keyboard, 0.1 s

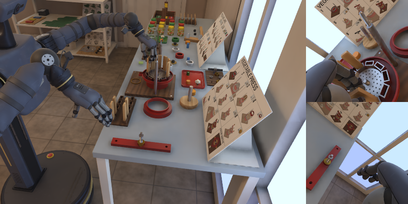R -181 486 575, 0 100 0, 99 0 -13, 96, tips 15 -12 123, 21 106 124, 4 106 125, -13 107 122, -28 104 102. L -3 538 1125, 4 100 -2, -91 4 42, 5, tips 15 -38 124, 24 -58 125, 6 -58 125, -10 -43 56, -22 -42 51. Base. Camera 689, 2 59 81, 100 -4 0

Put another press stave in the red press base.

L> x5 thumb 1 5 1 index 1 -3 1 middle 0 -2 1
